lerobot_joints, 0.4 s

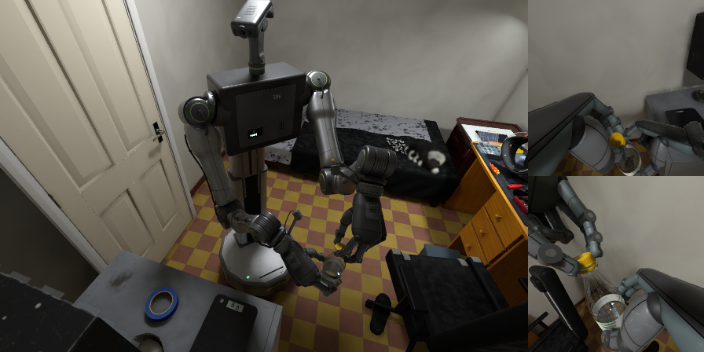R joints 24 -2 110 21 -76 47, 695 -61 243, 20 76 -62, 96 -27 -1, 52, tips 18 20 148, 28 90 149, 7 90 149, -12 51 67, -26 50 60. L joints 56 -8 94 19 -107 14, 697 -57 374, -11 -27 -96, -91 42 -1, 21, tips 18 -34 148, 28 -71 149, 7 -76 148, -11 -48 70, -25 -47 63. Torso joints 929. Camera 933 -402 946, -68 33 -65, 44 90 0
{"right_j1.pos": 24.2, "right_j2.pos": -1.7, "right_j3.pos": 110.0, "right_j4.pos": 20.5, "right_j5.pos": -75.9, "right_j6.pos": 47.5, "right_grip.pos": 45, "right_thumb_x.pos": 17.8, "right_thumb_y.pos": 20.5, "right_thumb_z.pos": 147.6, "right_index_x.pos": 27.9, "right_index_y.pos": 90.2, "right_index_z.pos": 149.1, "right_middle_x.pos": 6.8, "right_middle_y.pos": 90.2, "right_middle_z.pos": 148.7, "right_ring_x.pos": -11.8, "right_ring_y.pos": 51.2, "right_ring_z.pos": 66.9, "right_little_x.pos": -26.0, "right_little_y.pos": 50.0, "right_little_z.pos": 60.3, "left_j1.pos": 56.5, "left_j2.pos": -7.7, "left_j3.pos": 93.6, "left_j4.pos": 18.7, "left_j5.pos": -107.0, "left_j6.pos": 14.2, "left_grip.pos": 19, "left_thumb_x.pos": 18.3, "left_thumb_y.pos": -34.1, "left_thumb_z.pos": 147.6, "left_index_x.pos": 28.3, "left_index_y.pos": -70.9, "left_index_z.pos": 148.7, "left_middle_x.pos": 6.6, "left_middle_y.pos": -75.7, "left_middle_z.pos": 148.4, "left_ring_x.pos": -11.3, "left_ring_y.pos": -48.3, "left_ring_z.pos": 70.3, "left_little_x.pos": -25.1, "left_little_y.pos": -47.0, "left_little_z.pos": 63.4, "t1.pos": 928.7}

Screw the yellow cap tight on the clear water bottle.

{"right_j1.pos": 28.8, "right_j2.pos": 6.6, "right_j3.pos": 101.0, "right_j4.pos": 42.4, "right_j5.pos": -76.0, "right_j6.pos": 36.3, "right_grip.pos": 33, "right_thumb_x.pos": 19.2, "right_thumb_y.pos": 36.5, "right_thumb_z.pos": 145.2, "right_index_x.pos": 27.3, "right_index_y.pos": 82.4, "right_index_z.pos": 148.0, "right_middle_x.pos": 7.4, "right_middle_y.pos": 83.1, "right_middle_z.pos": 146.7, "right_ring_x.pos": -12.2, "right_ring_y.pos": 50.6, "right_ring_z.pos": 67.0, "right_little_x.pos": -25.4, "right_little_y.pos": 49.3, "right_little_z.pos": 60.6, "left_j1.pos": 59.1, "left_j2.pos": -3.4, "left_j3.pos": 86.4, "left_j4.pos": 33.6, "left_j5.pos": -105.5, "left_j6.pos": 3.6, "left_grip.pos": 6, "left_thumb_x.pos": 19.8, "left_thumb_y.pos": -62.0, "left_thumb_z.pos": 138.6, "left_index_x.pos": 26.3, "left_index_y.pos": -58.4, "left_index_z.pos": 144.2, "left_middle_x.pos": 6.6, "left_middle_y.pos": -61.7, "left_middle_z.pos": 142.9, "left_ring_x.pos": -12.4, "left_ring_y.pos": -50.0, "left_ring_z.pos": 67.1, "left_little_x.pos": -25.2, "left_little_y.pos": -48.4, "left_little_z.pos": 61.2, "t1.pos": 928.7}
